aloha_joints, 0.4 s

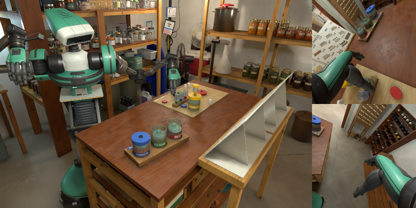R joints 99 64 -47 128 -93 109 -122, 375 -211 358, 0 0 -100, 100 0 0, 96, tips 15 -12 123, 21 106 124, 4 106 125, -13 107 122, -28 104 102. L joints -25 42 76 108 80 -100 -37, 244 585 146, 1 1 -100, -98 21 0, 96, tips 15 10 124, 24 -104 125, 6 -104 126, -10 -41 66, -22 -39 60. Torso joints 285. Base. Camera 1440 76 686, -85 28 -45, 31 95 0
[-0.443, 0.737, 1.321, 1.890, 1.402, -1.742, -0.652, 1.00, 0.015, 0.010, 0.124, 0.024, -0.104, 0.125, 0.006, -0.104, 0.126, -0.010, -0.041, 0.066, -0.022, -0.039, 0.060, 1.726, 1.114, -0.820, 2.226, -1.631, 1.896, -2.133, 1.00, 0.015, -0.012, 0.123, 0.021, 0.106, 0.124, 0.004, 0.106, 0.125, -0.013, 0.107, 0.122, -0.028, 0.104, 0.102, 0.285, 0.000, 0.000, 0.000]

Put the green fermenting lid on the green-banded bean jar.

[-0.665, 0.755, 1.518, 1.653, 1.541, -1.763, -0.935, 1.00, 0.015, 0.011, 0.124, 0.024, -0.104, 0.125, 0.006, -0.104, 0.126, -0.010, -0.041, 0.066, -0.022, -0.039, 0.060, 1.724, 1.115, -0.821, 2.226, -1.632, 1.895, -2.134, 1.00, 0.015, -0.012, 0.123, 0.021, 0.106, 0.124, 0.004, 0.106, 0.125, -0.013, 0.107, 0.122, -0.028, 0.104, 0.102, 0.286, 0.000, 0.000, 0.000]
